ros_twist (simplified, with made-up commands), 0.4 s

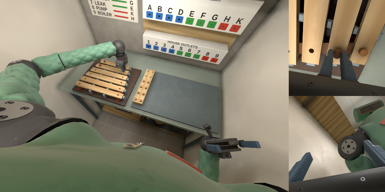R 269 -245 1220, -19 5 98, -39 91 -12, 110. L 713 398 941, 0 0 -100, 100 -1 0, 16. Base. Camera 121 25 1631, 50 16 -85, 31 -95 0

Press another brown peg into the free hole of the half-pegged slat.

right_twist: {linear: {x: 0.000, y: 0.000, z: 0.000}, angular: {x: 0.00, y: 0.00, z: 0.00}}
right_gripper: {position: 0.110}
left_twist: {linear: {x: 0.000, y: 0.000, z: -0.028}, angular: {x: 0.00, y: 0.00, z: 0.00}}
left_gripper: {position: 0.000}
cmd_vel: {linear: {x: 0.000, y: 0.000}, angular: {z: 0.000}}
